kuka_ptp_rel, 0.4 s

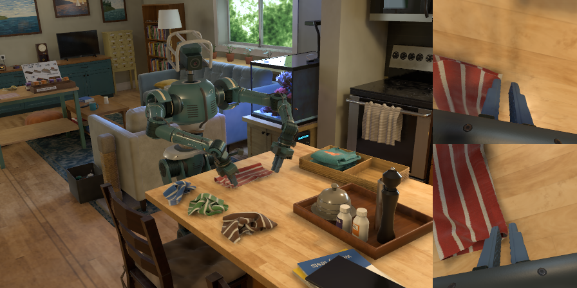R joints 88 31 -103 67 120 -68 120, 558 -132 35, -8 43 -90, 99 -3 -11, 14. L joints 86 26 -98 62 111 -74 -59, 562 114 30, -11 -33 -94, 99 -4 -10, 14. Torso joints 456. Base. Camera 1977 -1176 843, -78 53 -33, 57 82 -5

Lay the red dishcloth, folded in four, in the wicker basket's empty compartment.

R: PTP_REL {A1 4.82, A2 -0.96, A3 -1.92, A4 3.07, A5 -5.22, A6 -1.13, A7 5.10}
L: PTP_REL {A1 3.65, A2 -0.77, A3 -1.36, A4 2.48, A5 -4.59, A6 -0.40, A7 3.73}
